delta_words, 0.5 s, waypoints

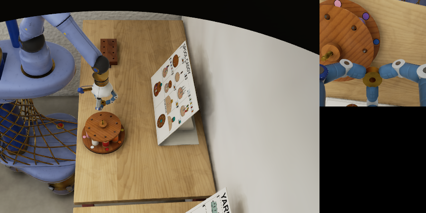R -152 1376 1105, 1 100 0, 25 0 97, 21, tips 0 -19 132, 16 9 132, -16 9 132. Base. Camera 1512, 6 78 63, 100 -7 0

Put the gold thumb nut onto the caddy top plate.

R right 3 up 5 near 70 ccw 19 close 15t500504498i493497496m508496495
